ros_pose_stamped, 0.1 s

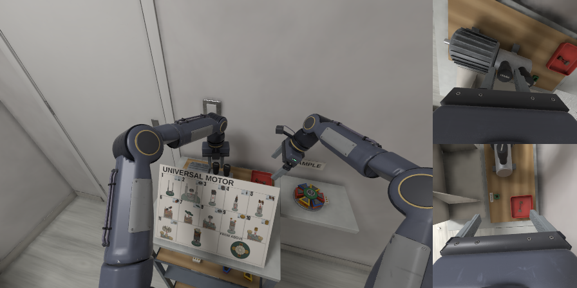R 605 -77 212, -1 42 -91, 100 1 -1, 110. L 608 166 147, 0 0 -100, 27 -96 0, 39. Base. Camera 57 21 748, 74 19 -64, 25 -97 0
right_pose: {position: {x: 0.6045, y: -0.0772, z: 0.2120}, orientation: {x: -0.689, y: -0.692, z: -0.149, w: 0.156}}
right_gripper: {position: 0.1096}
left_pose: {position: {x: 0.6081, y: 0.1661, z: 0.1466}, orientation: {x: 0.991, y: 0.134, z: -0.002, w: 0.002}}
left_gripper: {position: 0.0391}
base: {forward: 0.0000, left: 0.0000, turn_left: 0.000}

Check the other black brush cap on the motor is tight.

right_pose: {position: {x: 0.6046, y: -0.0773, z: 0.2120}, orientation: {x: -0.689, y: -0.692, z: -0.149, w: 0.156}}
left_pose: {position: {x: 0.6082, y: 0.1660, z: 0.1468}, orientation: {x: 0.991, y: 0.133, z: -0.002, w: 0.002}}
left_gripper: {position: 0.0001}
